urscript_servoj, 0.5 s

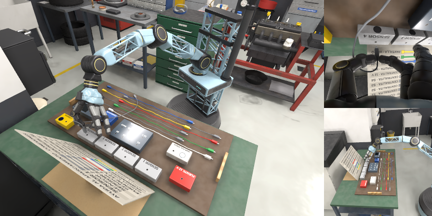R joints 5 56 44 46 -18 49 -105, 1050 294 94, 47 47 -75, -58 80 14, 5, tips 0 -17 158, 30 101 173, 0 11 160, -30 101 173. Torso joints 242. Base. Camera 1078 890 704, -44 -58 -68, -83 56 5
servoj([0.0880, 0.9748, 0.7659, 0.8063, -0.3080, 0.8615, -1.8276])
rq_move(247)
set_thumb([0.000, -0.017, 0.158])
set_index([0.030, 0.101, 0.173])
set_middle([0.000, 0.011, 0.160])
set_ring([-0.030, 0.101, 0.173])
set_torso([0.242])
set_base([0.000, 0.000, 0.0000])

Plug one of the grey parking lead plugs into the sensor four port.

servoj([0.1158, 0.9618, 0.7721, 0.8863, -0.3070, 0.7784, -1.8324])
rq_move(255)
set_thumb([0.000, -0.013, 0.156])
set_index([0.030, 0.102, 0.173])
set_middle([0.000, 0.006, 0.157])
set_ring([-0.030, 0.102, 0.172])
